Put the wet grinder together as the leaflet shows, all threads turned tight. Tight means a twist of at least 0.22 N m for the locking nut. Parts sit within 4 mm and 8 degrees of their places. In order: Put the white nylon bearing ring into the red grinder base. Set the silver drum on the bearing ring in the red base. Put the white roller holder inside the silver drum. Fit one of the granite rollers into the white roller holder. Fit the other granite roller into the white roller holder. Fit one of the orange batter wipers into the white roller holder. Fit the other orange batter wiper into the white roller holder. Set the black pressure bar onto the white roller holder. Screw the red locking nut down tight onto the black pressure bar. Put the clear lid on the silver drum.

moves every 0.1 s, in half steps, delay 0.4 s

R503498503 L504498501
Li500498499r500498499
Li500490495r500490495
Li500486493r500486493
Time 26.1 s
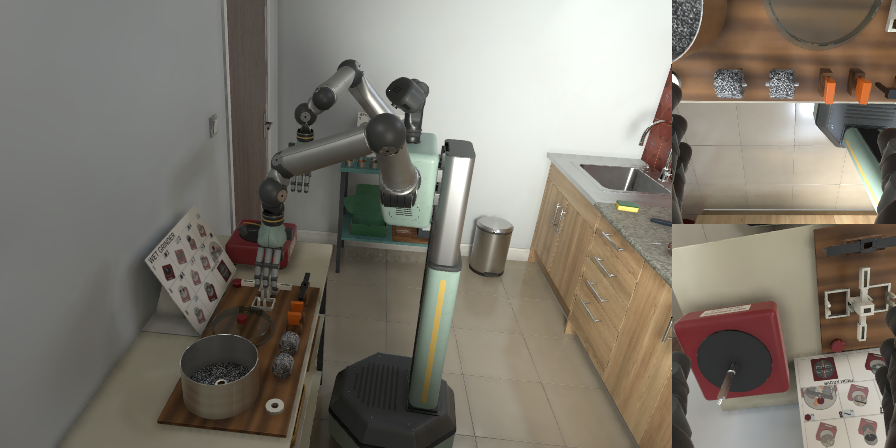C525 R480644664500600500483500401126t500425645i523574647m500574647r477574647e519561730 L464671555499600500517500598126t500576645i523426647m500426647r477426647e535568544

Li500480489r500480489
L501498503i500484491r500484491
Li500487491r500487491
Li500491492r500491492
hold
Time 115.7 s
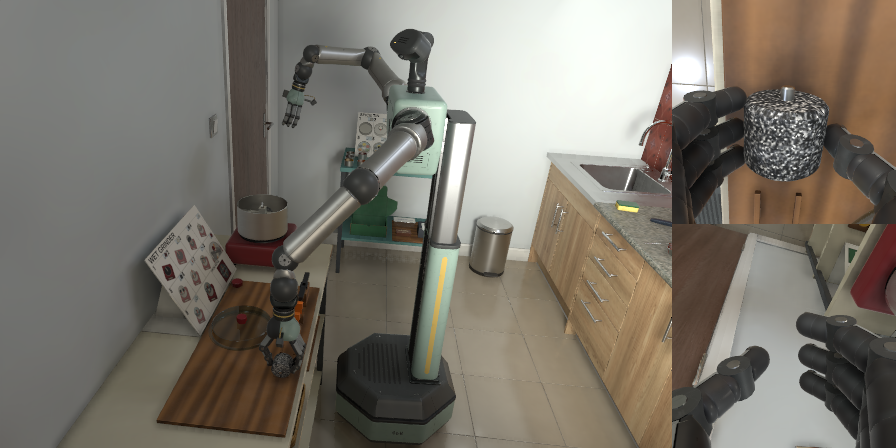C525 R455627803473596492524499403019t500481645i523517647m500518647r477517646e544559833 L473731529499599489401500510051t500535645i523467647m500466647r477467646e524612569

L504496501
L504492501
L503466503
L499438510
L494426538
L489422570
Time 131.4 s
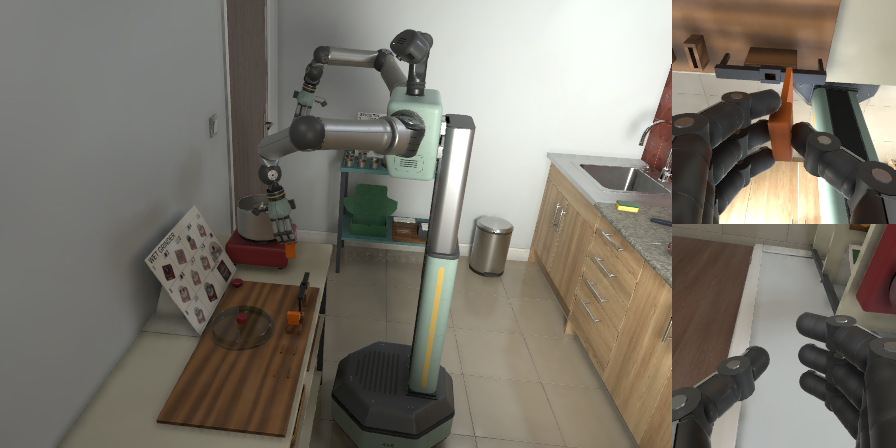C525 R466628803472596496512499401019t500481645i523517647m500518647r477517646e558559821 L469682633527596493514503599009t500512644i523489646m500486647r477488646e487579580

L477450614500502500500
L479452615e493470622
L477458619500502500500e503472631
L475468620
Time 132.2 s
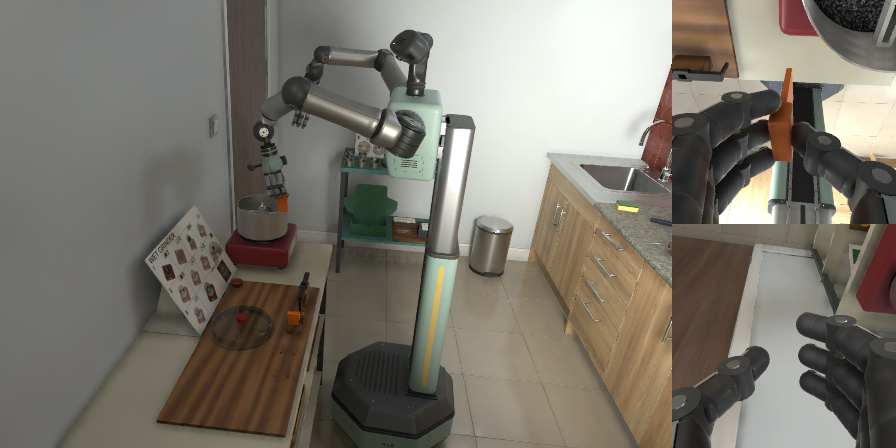C525 R466627803472596496512499401019t500481645i523517647m500518647r477517646e558559821 L458662684528596491517504598009t500512644i523489646m500486647r477488646e477562628

L495554522t500482491i500507497
L499550504t500487495i500504499m500513495r500507498
L499528496
L503510497t500488495
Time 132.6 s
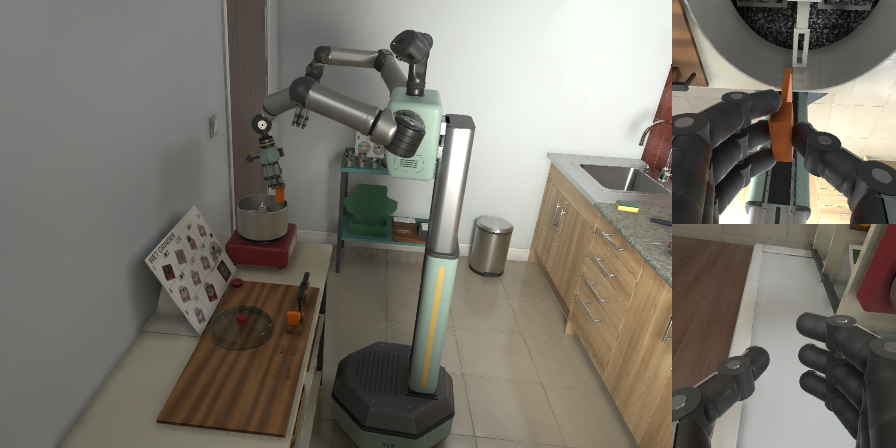C525 R466628803472596496512499401019t500481645i523517647m500518647r477517646e558559821 L454664705527596490518505598009t500512644i523489646m500486647r477488646e480567654

Lm500512495r500506498
hold
Lt500489495
Li500503499r500505498
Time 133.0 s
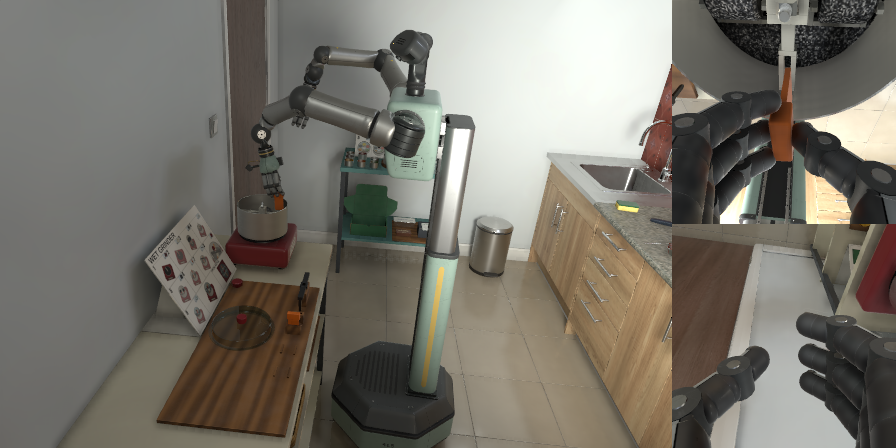C525 R466627803472596496512499401019t500481645i523517647m500518647r477517646e558559821 L452673707527596491517505598009t500513645i523489646m500486647r477488646e480574659

L502498492
L503498490
hold
hold
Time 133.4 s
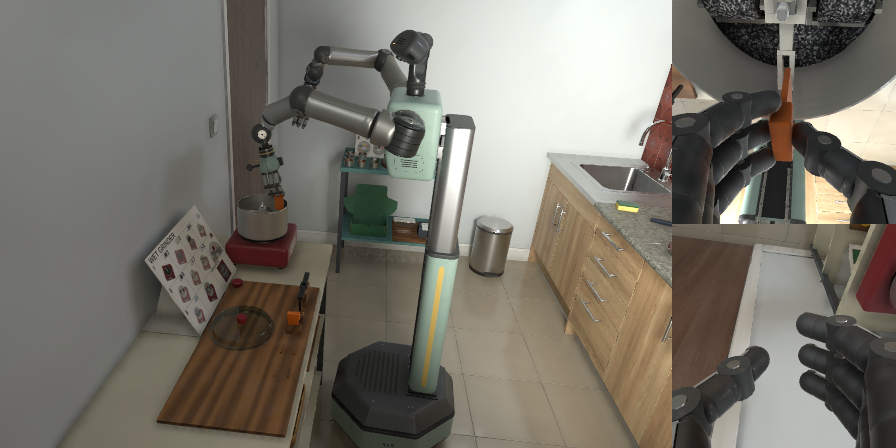C525 R466627803472596496512499401019t500481645i523517647m500518647r477517646e558559821 L453673707527596491518505598009t500513645i523489646m500486647r477488646e480574659

hold
L503506499499508504500
L503516499498516508500
L503520499
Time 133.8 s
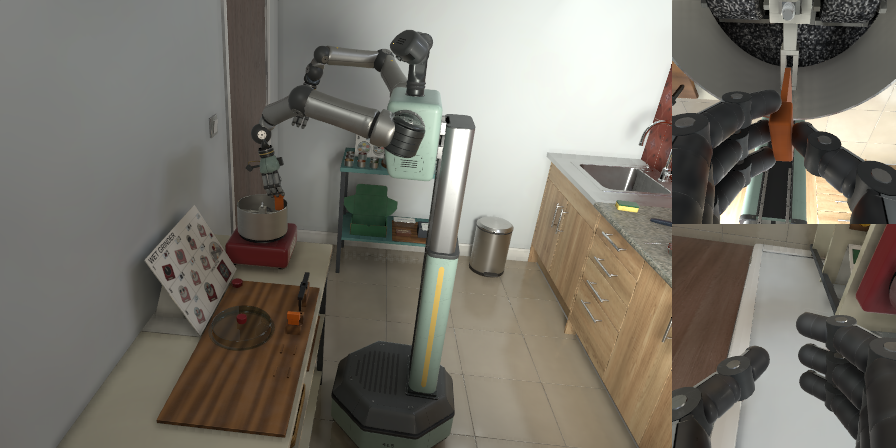C525 R466627803472596496512499401019t500481645i523517647m500518647r477517646e558559821 L453673706527596491518505598009t500513645i523489646m500486647r477488646e480574658

L503522497499504502500
L504530495
L503536497
L503542497
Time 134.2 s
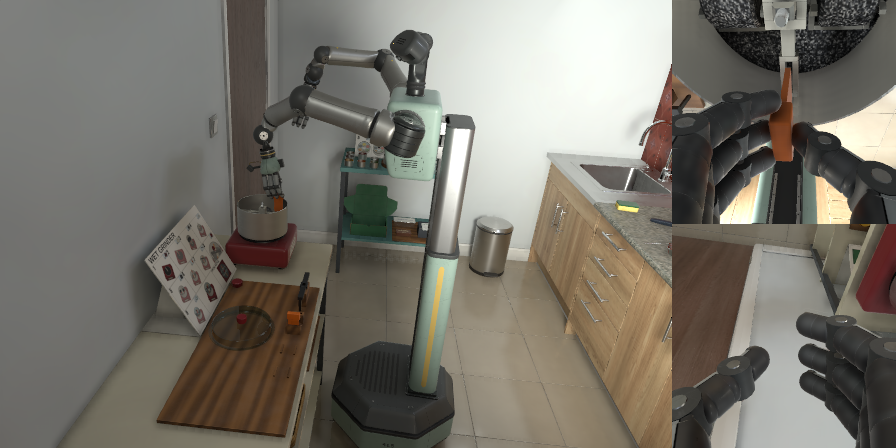C525 R466627803472596496512499401019t500481645i523517647m500518647r477517646e558559821 L453675707523596488524506597009t500513645i523489646m500486647r477488646e480574660

L503542497
L503536497
L503526497
L503514497
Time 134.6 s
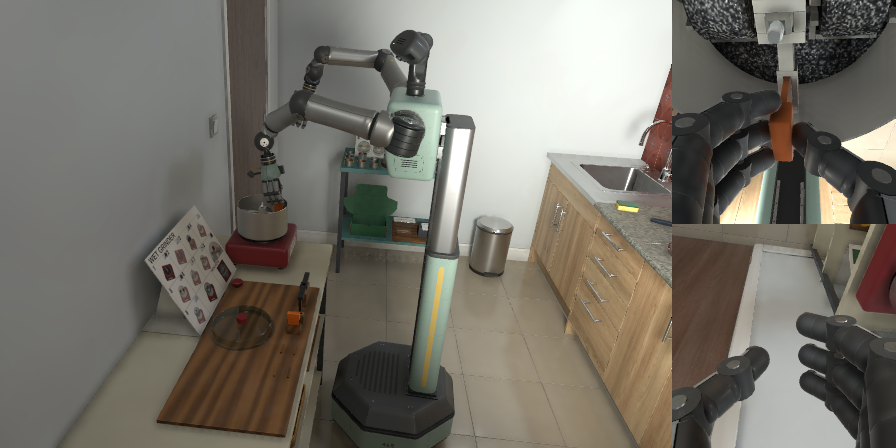C525 R466627803472596496512499401019t500481645i523517647m500518647r477517646e558559821 L453682707523596488525507597009t500513645i523489646m500486647r477488646e480578661

hold
hold
hold
hold
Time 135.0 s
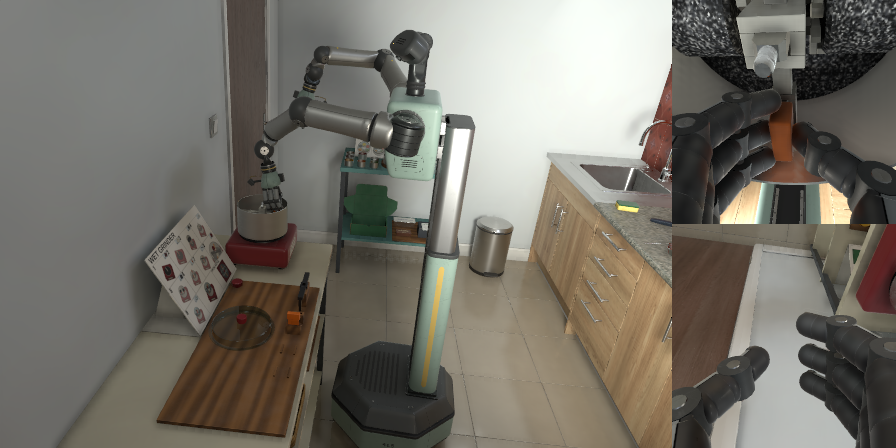C525 R466627803472596496512499401019t500481645i523517647m500518647r477517646e558559821 L453690707523596488525507597009t500513645i523489646m500486647r477488646e480583662

Lt500492497i500502499m500509496r500504498
Lt500497499i500501500m500503499r500501500
Lt500501500i500499500m500499500r500499500
hold
Lt500501500i500499500m500499500r500499500
Li500499500m500499500r500499500
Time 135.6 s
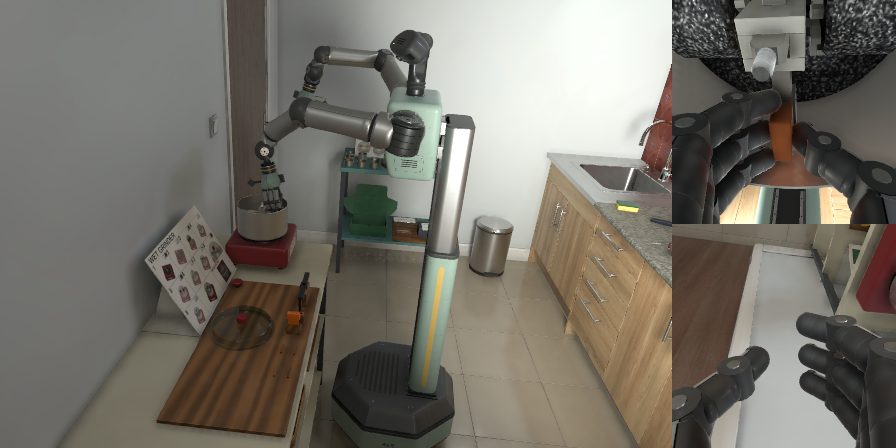C525 R466627803472596496512499401019t500481645i523517647m500518647r477517646e558559821 L453690707523597488525506597009t500513645i523489646m500486647r477488646e480584662

Lt500503500i500496500m500497500r500497500
Lt500506500i500494500m500496500r500495500
Lt500505500m500497499
Li500497500m500499499
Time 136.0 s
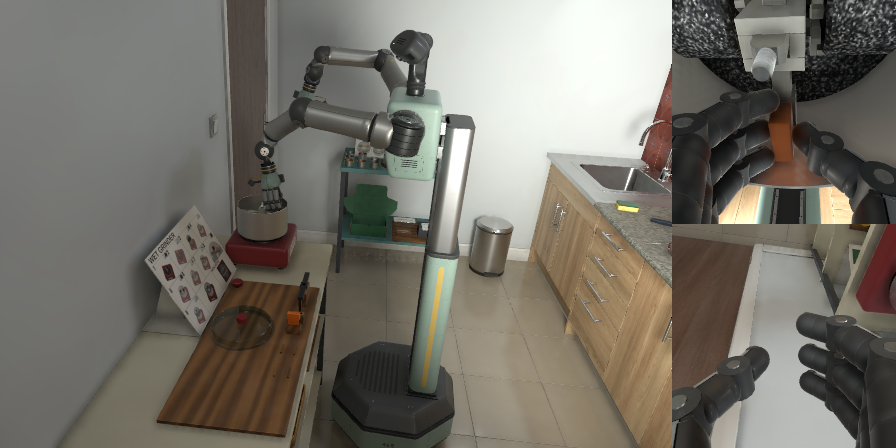C525 R466627803472596496512499401019t500481645i523517647m500518647r477517646e558559821 L453690707523597488525506597013t500515645i523487646m500484647r477487647e480584662

hold
Lr500499500
hold
hold
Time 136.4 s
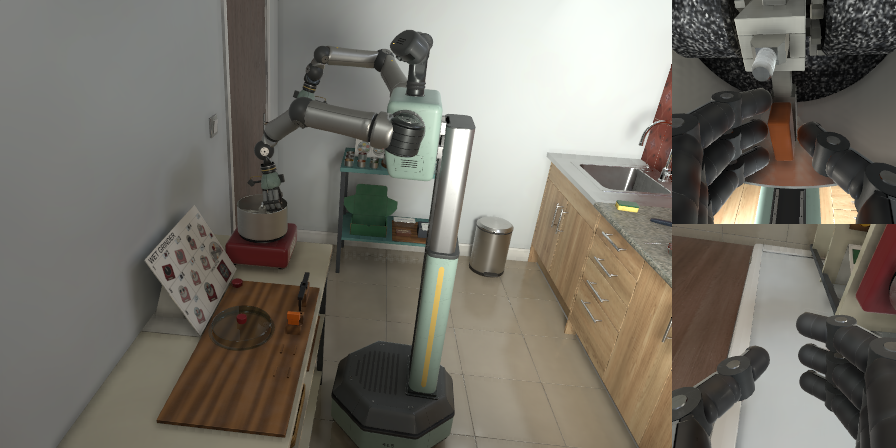C525 R466627803472596496512499401019t500481645i523517647m500518647r477517646e558559821 L453690707523597488525506597021t500519645i523482646m500481647r477483647e480584662

L496474501
L491446503e508484513
L491430503
L497430495t500502500i500498500m500499500r500498500
L505446472t500504500i500496500m500497500r500496500
L511474445
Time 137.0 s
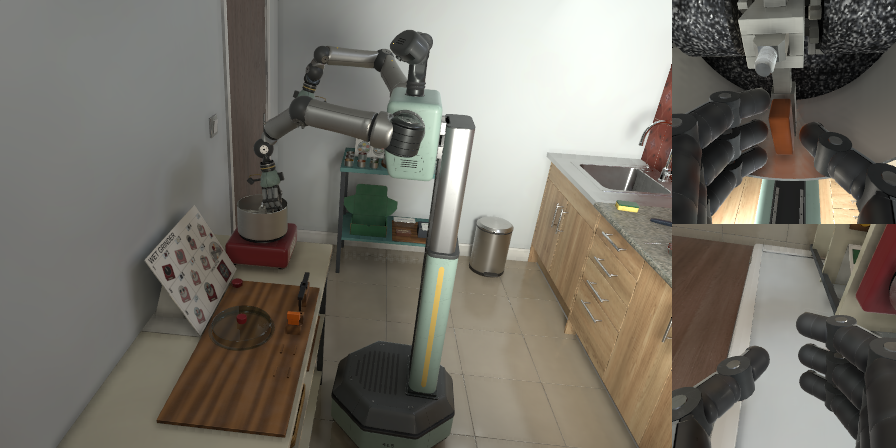C525 R466627803472596496512499401019t500481645i523517647m500518647r477517646e558559821 L452686707523597488525506597021t500520645i523482646m500481646r477482647e480583663

L516496409501496498500r500498500
L520508383
L522518369501496498500
L524522371501496498500
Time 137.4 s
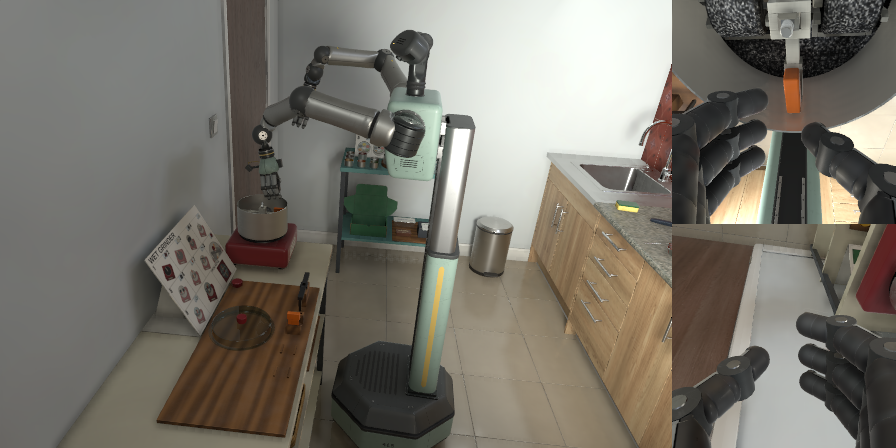C525 R466628803472596496512499401019t500481645i523517647m500518647r477517646e558559821 L451674704523597488525507597025t500522645i523480646m500480646r477479647e480575660

L526528372501496498500
L524532377
L522536377503496499500
L523538373e516530388
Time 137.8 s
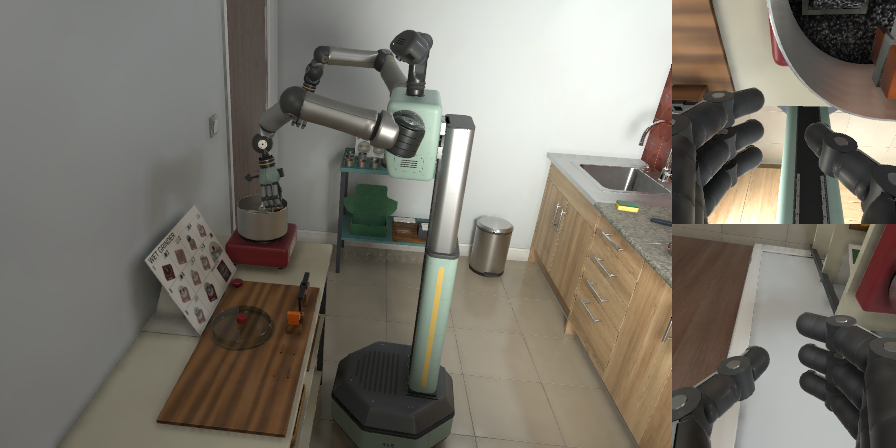C525 R466627803472596496512499401019t500481645i523517647m500518647r477517646e558559821 L455677680524596489522506597028t500524645i523478646m500478647r477478647e475571635

L523538373500496500500
L522538375500496500500e529536400
L522538377e536536404
L522540375501498498500e540534412
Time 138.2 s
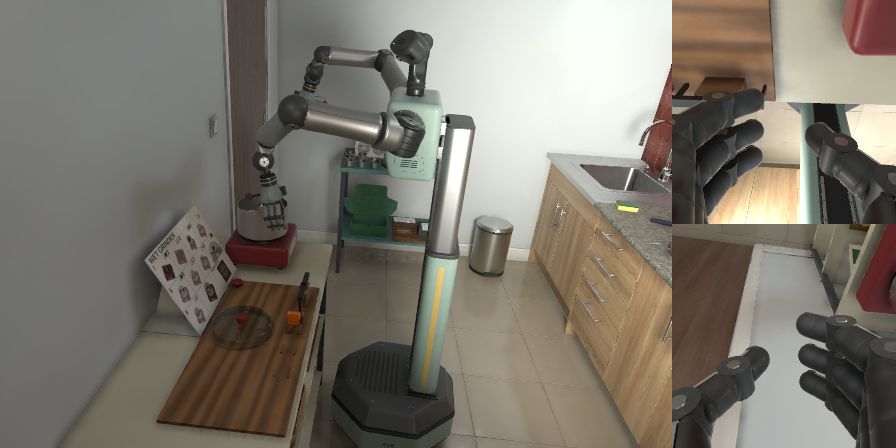C525 R466627803472596496512499401019t500481645i523517647m500518647r477517646e559559821 L460684653525596491519504598028t500524645i523478646m500478647r477478647e476572610

L522538377501496498500e548540412
L521536379502496501500
L524538377500496500500
L522536377500496500500e553528437
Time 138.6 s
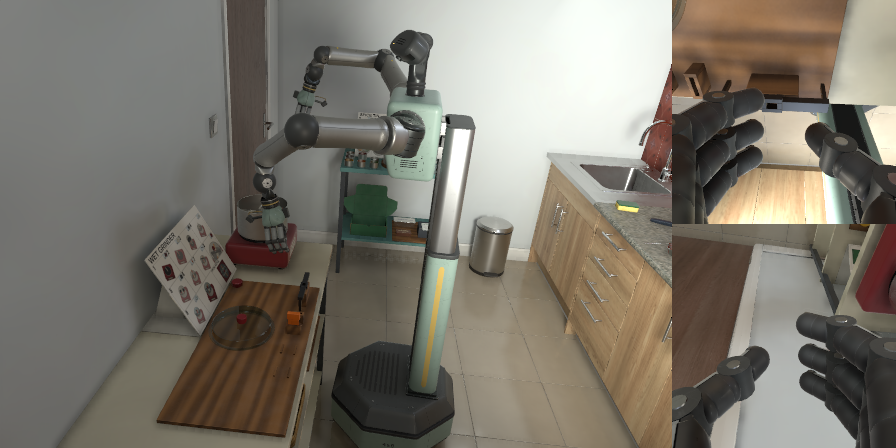C525 R466628803472596496512499401019t500481645i523517647m500518647r477517646e558559821 L464693626525596492517504598028t500524645i523478646m500478647r477478647e483580586

L521538379e551532445
L519536385502498501500e547524456
L517528407e535520467
L514518435500498500500e525518481
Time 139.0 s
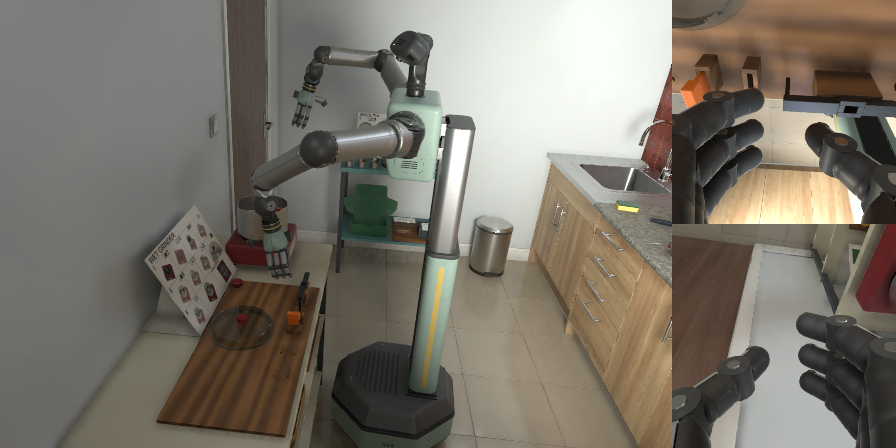C525 R466627803472596496512499401019t500481645i523517647m500518647r477517646e558560821 L469701600526596494514503599028t500524645i523478646m500478647r477478647e495586569

L508508469
hold
hold
hold
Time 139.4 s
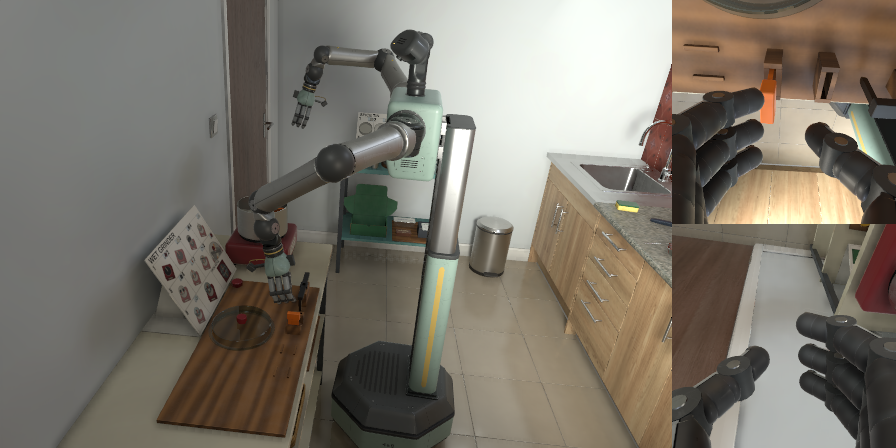C525 R466627802472596496512499401019t500481645i523517647m500518647r477517646e558559821 L472708578526596496513501599028t500524645i523478646m500478647r477478647e506592558

hold
hold
L503500503
L503500505
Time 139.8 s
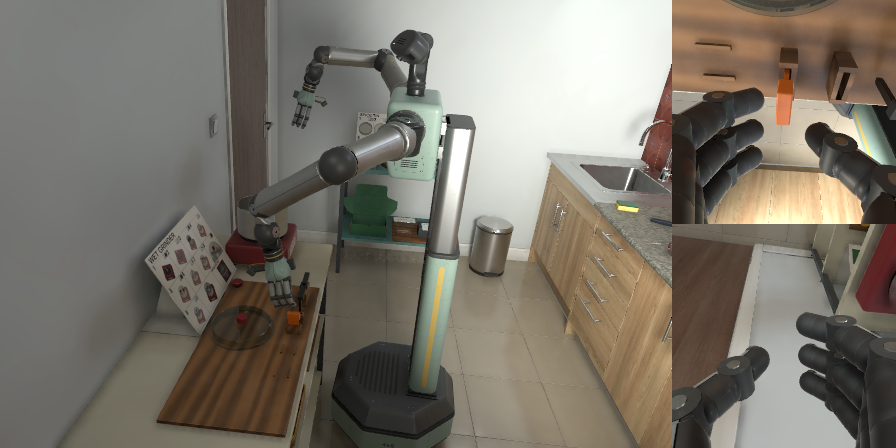C525 R466627803472596496512499401019t500481645i523517647m500518647r477517646e558559821 L473709575526596495512502599028t500524645i523478646m500478647r477478647e507593557

hold
hold
hold
L511526497
L519554493t500498500i500501500m500502500r500502500
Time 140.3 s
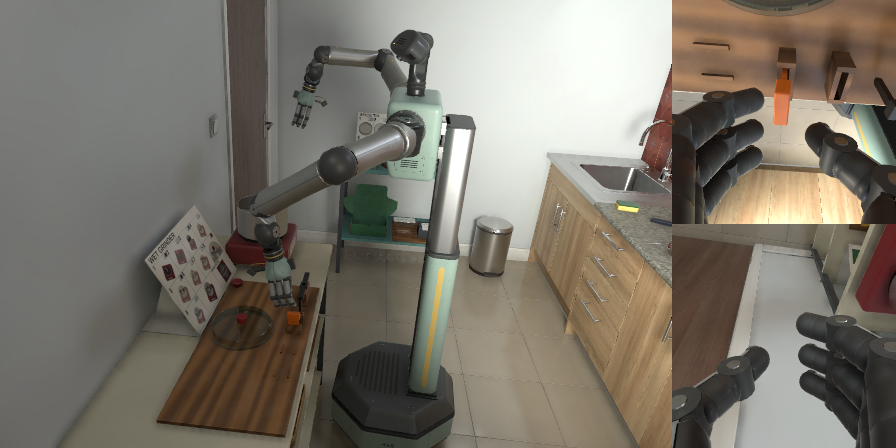C525 R466627802472596496512499401019t500481645i523517647m500518647r477517646e558559821 L473709576526596495512502599028t500524645i523478646m500478647r477478647e507593557

L518556495t500497499m500501500
L513542498t500491497i500504499m500504499r500504499
L509524499t500498500i500502500m500501500r500501500
Lt500495498i500502499m500503499r500503499
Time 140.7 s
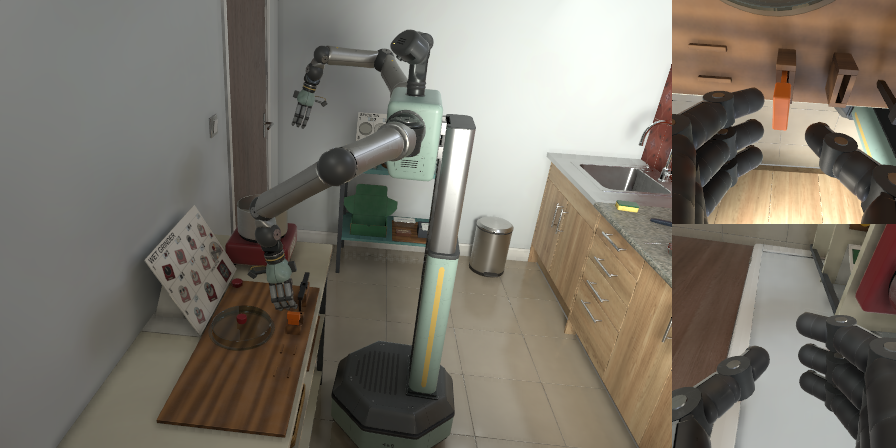C525 R466627803472596496512499401019t500481645i523517647m500518647r477517646e558559821 L474713575527596495512502599028t500524645i523478646m500478647r477478647e507594557

Lt500502501i500500501m500500501r500499500
Lt500500501i500501500m500501500r500501500
Lt500498502i500503501m500504501r500504501
Lt500497501i500505500
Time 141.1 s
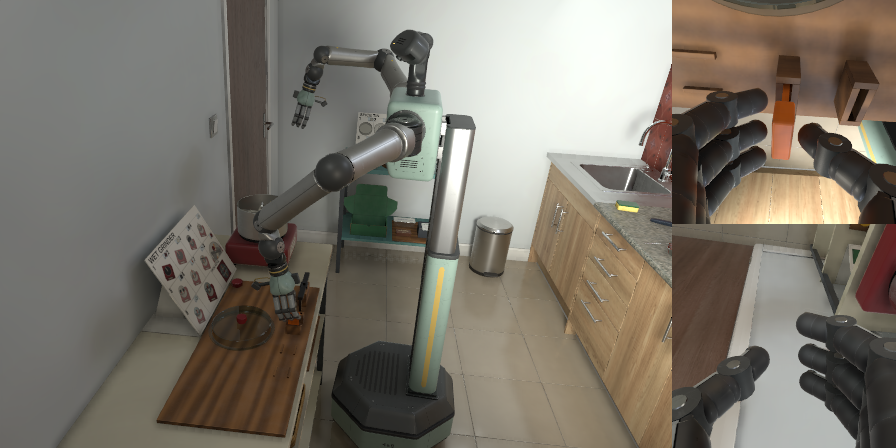C525 R466627803472596496512499401019t500481645i523517647m500518647r477517646e558559821 L476721575527596495512502599021t500519644i523480646m500481646r477481646e505599559

Lt500495500m500505500r500505500
Lt500494500i500505500m500506500r500506500
Li500505500
Lt500499500i500505500m500501500
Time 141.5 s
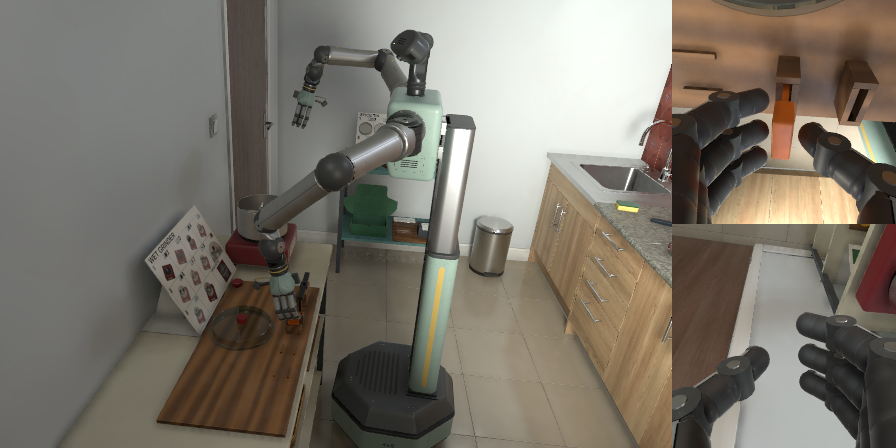C525 R466627803472596496512499401019t500481645i523517647m500518647r477517646e558559821 L476721575526596495512502599018t500519645i523482647m500483647r477483647e506598558

Lt500489495i500504498m500506497r500505497
Lt500480489i500508496m500511495r500510495
Lt500479489m500512495
Lt500480490r500510496
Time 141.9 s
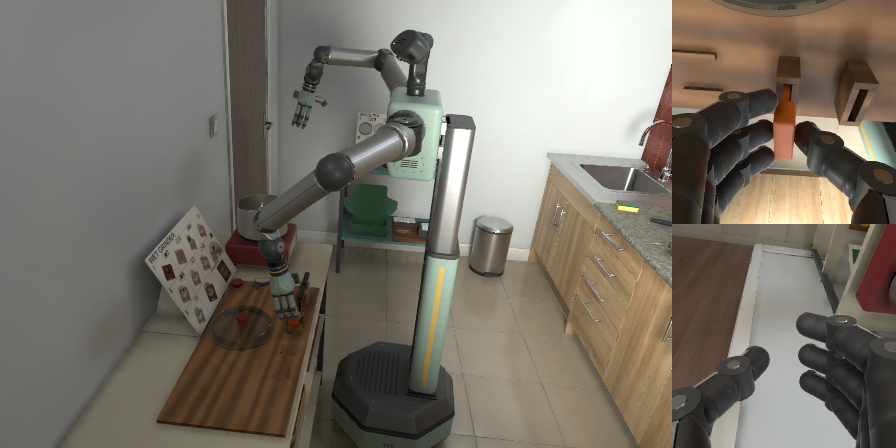C525 R466627803472596496512499401019t500481645i523517647m500518647r477517646e558559821 L476721575526596495512502599011t500515646i523487647m500486648r477487647e506598558

Lt500479490i500507498m500513495r500511496
Lt500478489i500507497r500512495
L502494501m500514494
L502470501
